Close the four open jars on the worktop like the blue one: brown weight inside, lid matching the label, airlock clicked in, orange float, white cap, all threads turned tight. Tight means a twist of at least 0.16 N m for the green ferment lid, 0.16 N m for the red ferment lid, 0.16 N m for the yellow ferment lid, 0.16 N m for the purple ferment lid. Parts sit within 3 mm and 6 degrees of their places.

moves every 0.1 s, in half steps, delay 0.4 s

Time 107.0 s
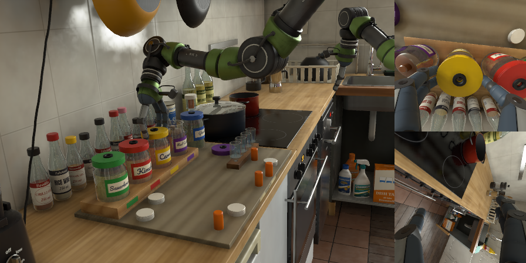C516 R624561629476565572479424562126t500425646i512574647m488574647e656546524 L460582529501600501435501424074t500545645i512454647m488454647e539531492

L500506500502648504500
L500506500502610504500
hold
hold
L500506500501510502500
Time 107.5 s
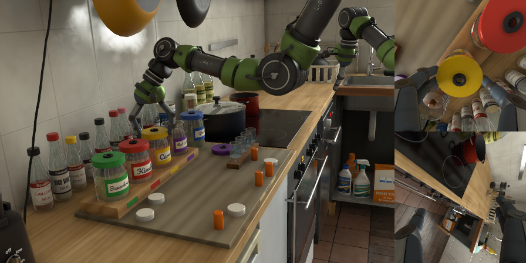C516 R623561629476565572479424562126t500425646i512574647m488574647e656546524 L460582529501600499401501514074t500545645i512454647m488454647e548539482

hold
hold
L499502498t500483499i500515499m500515499
L501500497t500494500i500505500m500505500
L501498497t500501500i500499500m500499500
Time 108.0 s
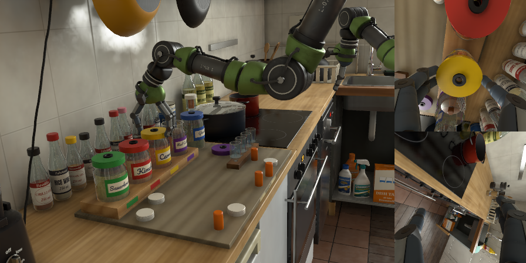C516 R624561629476565572479424562126t500425646i512574647m488574647e656546524 L460582530500600500405500533074t500545645i512454647m488454647e549540480

L502500499500494500500t500502500i500498500m500498500
L504500498500456500500t500503500i500498500m500498500
L504500498500410500500t500504500i500497500m500497500
L504498498500374500500t500507500i500495500m500496500
L502496499499356503500t500505500i500497500m500498500
L499496498499350503500i500499500
